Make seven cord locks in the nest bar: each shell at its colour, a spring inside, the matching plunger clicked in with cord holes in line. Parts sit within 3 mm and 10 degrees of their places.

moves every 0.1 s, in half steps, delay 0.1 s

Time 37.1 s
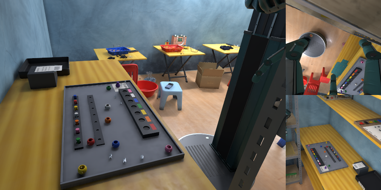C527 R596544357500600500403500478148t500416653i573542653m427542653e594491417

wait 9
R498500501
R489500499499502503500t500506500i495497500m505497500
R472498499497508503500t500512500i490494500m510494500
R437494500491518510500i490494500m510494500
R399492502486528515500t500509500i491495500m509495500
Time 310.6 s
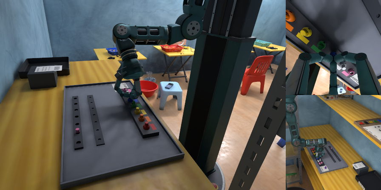C527 R491588415500600499441500580006t500489636i510506636m490506636e545521442

R503524503i477487477m523487477
R505524503
hold
hold
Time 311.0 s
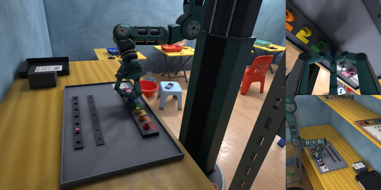C527 R491588415499600499441500580006t500489636i510506636m490506636e545521442

R503518501
R503510501
R502504499
R502500499
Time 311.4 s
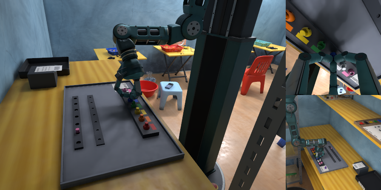C527 R491588415500600499441500580006t500489636i510506636m490506636e545521442

R500498500
R500498500
hold
hold
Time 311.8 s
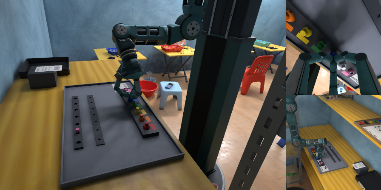C527 R491588415500600500441500581006t500489637i510506636m490506637e545521442

Rt500517486i479488479m522488479
R500500500500504500500t500515488i481489482m519489482
R500500500500506500500t500514489i483490484m518490484
Rt500510492i487492489m513492489
R500500500500502500500t500504498i495497497m505497497
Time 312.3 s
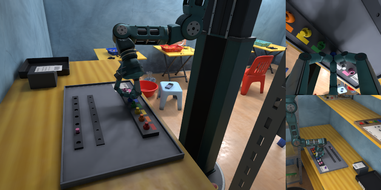C527 R491588415500600500443500582006t500489637i510506636m490506637e545521443

Rt500499500i501500500m499500500
Rt500498500
Rt500497500i502501500m498501500
Rt500496500i503502500m497502500
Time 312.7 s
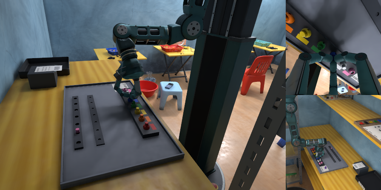C527 R491588415500600500443500582007t500488637i510506636m490506637e545521443

hold
hold
R500498500t500498500i502501500m498501500
R499492498t500498500i503502500m497501500
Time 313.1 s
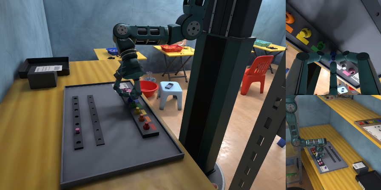C527 R491587415500600500443500582014t500484637i513507636m487508637e545521443

R496482495t500498500
R487458481500496500500
R473434465500492500500
R456418443
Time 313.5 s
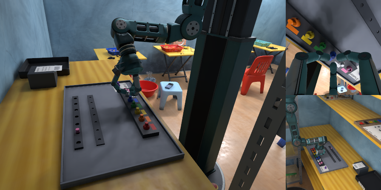C527 R488579411500600500441500581019t500482637i515509637m485509637e542521441

R444414426
R435412414500504500500
R431414409
R431432407500494500500
